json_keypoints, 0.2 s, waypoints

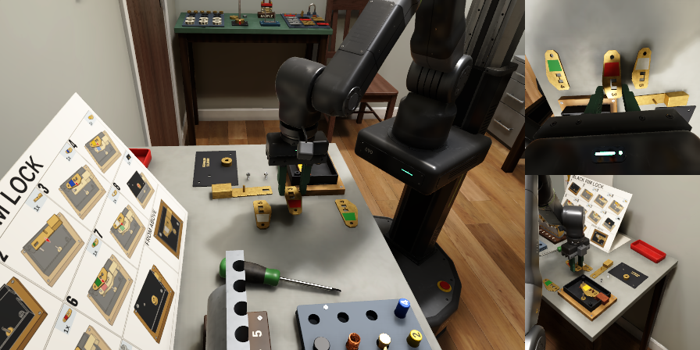R 543 17 50, -1 0 -100, 88 -48 0, 33. Base. Camera 942 434 489, -50 -65 -58, -81 59 3
{"arm": {"points": [543.2, 17.1, 169.9, 519.2, 29.9, 50.0, 566.0, 4.1, 49.8]}, "base": [0.0, 0.0, 0.000]}

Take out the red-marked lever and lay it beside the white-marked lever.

{"arm": {"points": [545.6, 18.9, 148.2, 526.5, 29.8, 28.2, 564.8, 9.0, 28.1]}, "base": [0.4, 0.4, 0.000]}
